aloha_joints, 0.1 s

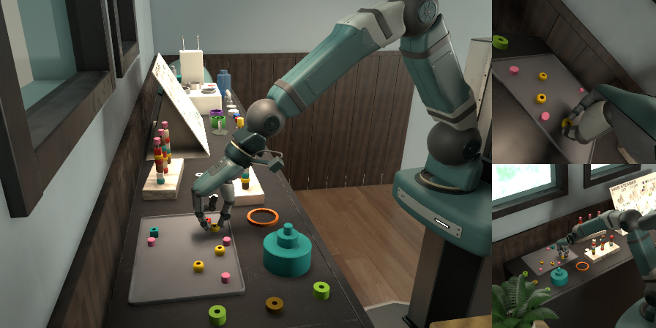R joints 1 25 104 14 0, 651 8 30, 0 0 -100, 100 -1 0, 5, tips 15 32 124, 16 61 126, 6 44 70. Torso joints 477. Base. Camera 802 690 454, -28 -88 -39, -95 31 0
[0.012, 0.437, 1.812, 0.248, -0.001, 0.06, 0.015, 0.032, 0.124, 0.016, 0.061, 0.126, 0.006, 0.044, 0.070, 0.477, 0.000, 0.000, 0.000]

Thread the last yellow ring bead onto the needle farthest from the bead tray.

[0.042, 0.365, 1.814, 0.318, 0.000, 0.00, 0.016, 0.042, 0.121, 0.017, 0.051, 0.123, 0.006, 0.044, 0.067, 0.477, 0.000, 0.000, 0.000]
